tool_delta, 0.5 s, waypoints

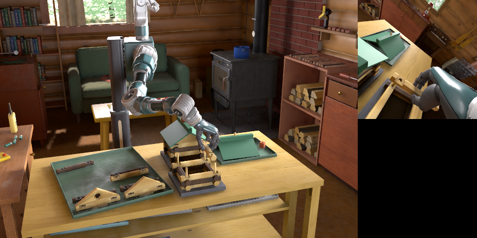R 103 655 1472, 0 100 1, 96 0 27, 17, tips 14 31 124, 23 63 125, 6 63 125, -10 43 56, -22 42 51. Base. Camera 810, -1 34 94, 100 2 0

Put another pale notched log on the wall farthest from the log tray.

R500511519500500497485t502514495i499493498m500493497r500500500l500500500 B500500500
